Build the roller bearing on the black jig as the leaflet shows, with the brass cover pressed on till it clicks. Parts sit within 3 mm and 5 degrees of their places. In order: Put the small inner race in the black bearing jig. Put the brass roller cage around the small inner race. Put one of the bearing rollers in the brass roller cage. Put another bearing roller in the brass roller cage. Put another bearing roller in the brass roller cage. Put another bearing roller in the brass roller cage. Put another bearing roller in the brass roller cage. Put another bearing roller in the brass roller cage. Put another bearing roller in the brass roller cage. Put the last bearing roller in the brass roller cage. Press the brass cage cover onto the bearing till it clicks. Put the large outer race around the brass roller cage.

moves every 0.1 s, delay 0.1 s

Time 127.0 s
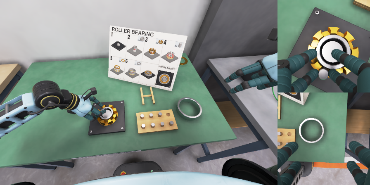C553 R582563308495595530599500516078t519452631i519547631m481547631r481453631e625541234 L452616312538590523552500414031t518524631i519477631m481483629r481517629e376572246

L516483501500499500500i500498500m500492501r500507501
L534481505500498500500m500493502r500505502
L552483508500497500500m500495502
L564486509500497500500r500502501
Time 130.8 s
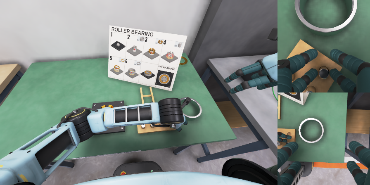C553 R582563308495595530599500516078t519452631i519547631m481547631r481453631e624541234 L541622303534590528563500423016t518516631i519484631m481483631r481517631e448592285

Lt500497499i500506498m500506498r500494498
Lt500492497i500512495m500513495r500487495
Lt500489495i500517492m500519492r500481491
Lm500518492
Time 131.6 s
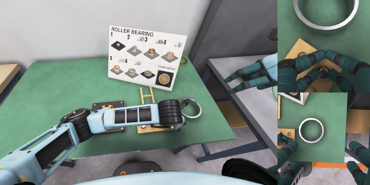C553 R582563308495595530599500516078t519452631i519547631m481547631r481453631e624541234 L540623303534590528563500423000t518509629i519495627m481485631r481515630e447592285

L492462500500491500500t500501501i500498501m500506498r500493498e503479514
L481457502500485500500t500494497i500508496m500514494r500486494e495469521
L466462505500480500500t500490496i500514493m500519492r500481492e481464524
L451472508500477500500m500518492r500482492e467465522
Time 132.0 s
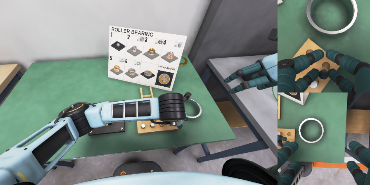C553 R582564308495595530599500516078t519452631i519547631m481547631r481453631e624541234 L536611304530590532573500431000t518508628i519496627m481486630r481514630e446585291

L439481511500476500500t500498499i500504498m500514494r500486494e456473515
L432488512500476501500t500505502i500494503m500504499r500496499e449475510
L429492513500476501500t500506502i500493503m500503499r500497499e446480503
L428495513500476501500e446484497
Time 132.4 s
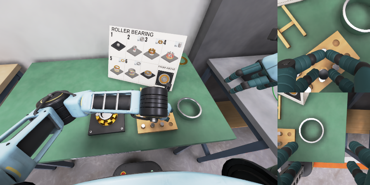C553 R582563308495595530599500516078t519452631i519547631m481547631r481453631e625541234 L516605308522589539588500452003t518512629i519493629m481485631r481515631e431576294

L428497513500475501500t500497499i500503498m500510496r500490496e446489491
L428499513499475501500t500491496i500512494m500517492r500483492e445484488
L428500514499475501500t500490496i500514493m500518492r500481492e446485484
L428501514499476501500i500509495r500482492
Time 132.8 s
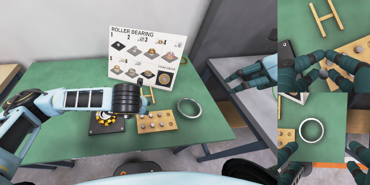C553 R582564308495595530599500516078t519452631i519547631m481547631r481453631e625541234 L496605312512590543597499474000t518508628i519496627m481486630r481514630e417574292

L428503514500476501500t500501501i500499501m500509497r500491497
L428505513500476501500t500506502i500493503m500503499r500497499
L428507513500476501500
L432508512500476501500t500502501i500498501m500506498r500494498
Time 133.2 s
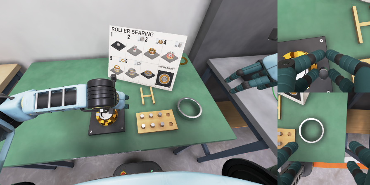C553 R582563308495595530599500516078t519452631i519547631m481547631r481453631e625541234 L471606317499590544600499503005t518512629i519492629m481485631r481515631e397570282

L438509512500476501500t500494498i500508497m500514495r500486495
L449511509500479501500t500490496i500514493m500519492r500481492
L463512507500485500500i500511494m500518492r500482492
L476513504500491500500t500497499i500504498m500514494r500486494
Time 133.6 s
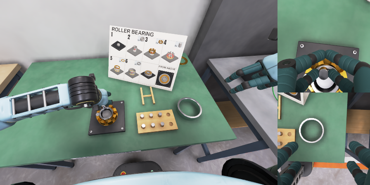C553 R582563308495595530599500516078t519452631i519547631m481547631r481453631e625541234 L455609321490590543597500524000t518508628i519496627m481486630r481514630e389569274

L487513501t500505502i500494503m500504499r500496499
L494513499t500506502i500493503m500503499r500497499
L498513499t500504501i500494502
L499511499t500497499i500503498m500510496r500490496
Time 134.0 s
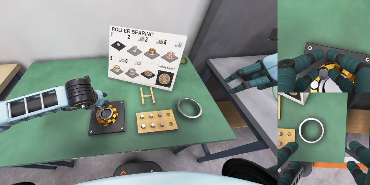C553 R582563308495595530599500516078t519452631i519547631m481547631r481453631e625541234 L450614322487590542596500530006t518513630i519491629m481485631r481515631e386570270

L500507499t500491496i500512494m500518492r500483492
L500503499t500491497i500513494m500519492r500482492
Lt500494498m500518492
Lt500501501i500499501m500509497r500491497
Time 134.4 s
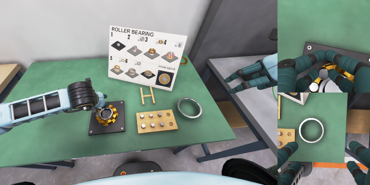C553 R582563308495595530599500516078t519452631i519547631m481547631r481453631e625541234 L450616322487590542596500529000t518508628i519496627m481486630r481514630e386570270

Lt500505502i500493503m500503499r500497499
hold
Lt500502501i500498501m500506498r500494498
Li500499500m500505498r500495498
L499499499t500506501i500493501m500499500r500501500
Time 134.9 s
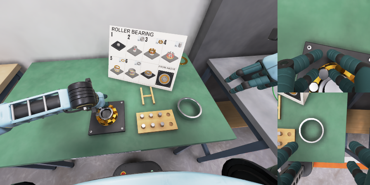C553 R582563308495595530599500516078t519452631i519547631m481547631r481453631e625541234 L450616322487590542596500529005t518512630i519491629m481485631r481515631e386570270

L501495499t500512501i500485502m500491500r500509500
L503489499500502500500t500513501i500484502m500489501r500511501
L511484498500506500500t500509500r500510500
L523483497500512500500m500495500r500505500
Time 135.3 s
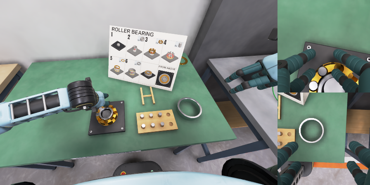C553 R582563308495595530599500516078t519452631i519547631m481547631r481453631e625541234 L451614322488590542596500528030t518524631i519478631m481477631r481523631e387570270

L538485495500518500500i500497500
L551487495500522500500
L559490494500524500500
L564493493500524500500
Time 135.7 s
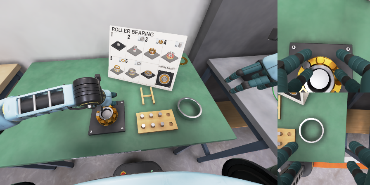C553 R582563308495595530599500516078t519452631i519547631m481547631r481453631e625541234 L463609321496590544600500510037t518527631i519474631m481474631r481526631e391570276

L565495493500524500500
L565497493500524500500
L565498493500525499500
L566500493500525499500
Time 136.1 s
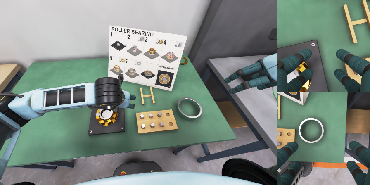C553 R582563308495595530599500516078t519452631i519547631m481547631r481453631e625541234 L487608319508590543598501480037t518527631i519473631m481474631r481526631e407571288

L566502493500525499500
L565504493500524499500
L564505494500524499500
L563508494500525498500
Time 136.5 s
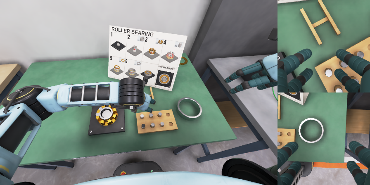C553 R582563308495595530599500516078t519452631i519547631m481547631r481453631e625541234 L508609317518590539589501455037t518527631i519473631m481474631r481526631e422571295

L557511494501524498500
L548516495501522498500
L534519496501519499500
L521522497500515499500
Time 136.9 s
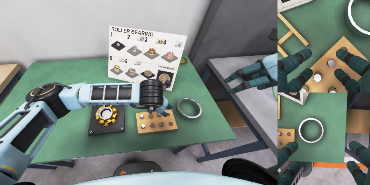C553 R582563308495595530599500516078t519452631i519547631m481547631r481453631e624541234 L524613315527590534577501436037t518527631i519473631m481474631r481526631e432571296

L511519498500511499500
L504513499
hold
hold
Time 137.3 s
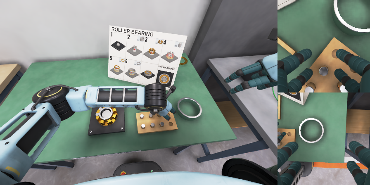C553 R582563308495595530599500516078t519452631i519547631m481547631r481453631e625541234 L528618315531590530569501427037t518527631i519473631m481474631r481526631e435573296

hold
hold
L499507499500500499500t500488500i500512500m500512500r500488500
L499515498
L499516498t500489500i500512500m500511500r500489500
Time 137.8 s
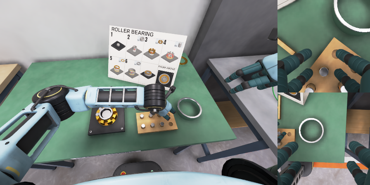C553 R582563308495595530599500516078t519452631i519547631m481547631r481453631e625541234 L528619315531590530569500427033t518524631i519475631m481476631r481524631e434574296

L499511498t500497499i500507498m500506498r500494498
Lt500498500i500503500m500501500r500499500
Lt500496499i500506498m500507498r500493498
Lt500491497i500512495m500515495r500486495
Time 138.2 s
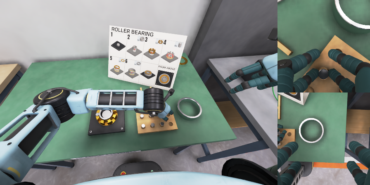C553 R582563308495595530599500516078t519452631i519547631m481547631r481453631e625541234 L528623315532590530569500427012t518514631i519487631m481484631r481515631e434575295

Lt500489495i500517492m500520491r500480491
Li500512494m500518492r500482492
L499500499t500506502i500492503m500502500r500499500
L499496499t500506503r500498501
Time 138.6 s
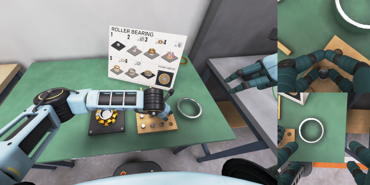C553 R582563308495595530599500516078t519452631i519547631m481547631r481453631e625541234 L528623315532590530569500427000t518507628i519495627m481486631r481514631e434575295

L499489499i500492503
L496477500500498500500i500496502
L492462500500495500500m500504499r500496499
L479457502500492500500r500495498
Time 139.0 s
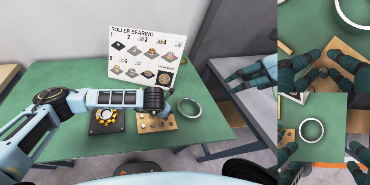C553 R582563308495595530599500516078t519452631i519547631m481547631r481453631e625541234 L528619315532590530569500428010t518513631i519487631m481484632r481516632e433573296

L463460504500489500500m500505499
L447471507500488500500r500495498e460492495
L437481508500487500500m500506499r500495498
L432489509500487500500r500494498
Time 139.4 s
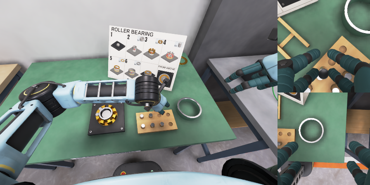C553 R582563308495595530599500516078t519452631i519547631m481547631r481453631e624541234 L519608316529590533576500435010t518513631i519487631m481485632r481515632e426570296

L431494509500487501500m500507498
L431498510500488501500
L431500509500488501500m500508497r500493497
L430503509500488501500
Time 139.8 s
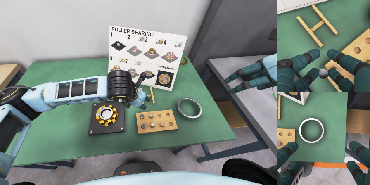C553 R582563308495595530599500516078t519452631i519547631m481547631r481453631e625541234 L498605320525590537584499446010t518513631i519487631m481485632r481515632e409569290

L430505509500488501500m500508497
L431507509499487501500m500508497r500492497
L434509509499487501500
L444511507500488501500m500509497r500491497
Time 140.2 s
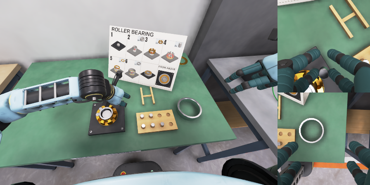C553 R582563308495595530599500516078t519452631i519547631m481547631r481453631e625541234 L476607323519590540590499457010t518513631i519487631m481485632r481515632e393567279

L459513505500492501500m500509496
L475513502500495501500
L488513501r500490496
L495513500m500509496
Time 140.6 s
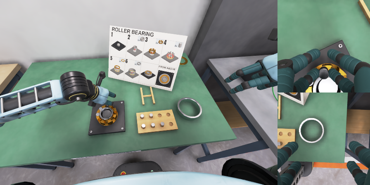C553 R582563308495595530599500516078t519452631i519547631m481547631r481453631e625541234 L460611325515590541594500467010t518513631i519487631m481486631r481515632e384566268

L498514499m500510496
L499513499r500489496
hold
Lm500511496
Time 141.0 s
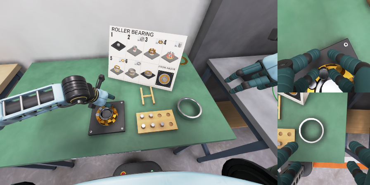C553 R582563308495595530599500516078t519452631i519547631m481547631r481453631e625541234 L460615325514590541595500468010t518513631i519487631m481485631r481515631e384568268

hold
Lr500488496
Lm500512496
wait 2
Lt500512500i500488500m500499497r500501497
L500498499t500514500i500487500m500496497r500504497
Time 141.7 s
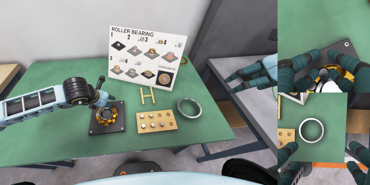C553 R582563308495595530599500516078t519452631i519547631m481547631r481453631e625541234 L460616325514590541595500468010t518513631i519487631m481486631r481515632e384568268

L501492498t500511500m500494497r500506497
L506487497500502500500i500494500m500493499r500507499
L520482492500506500500m500492502r500508502
L537482486500510500500m500494502r500506502
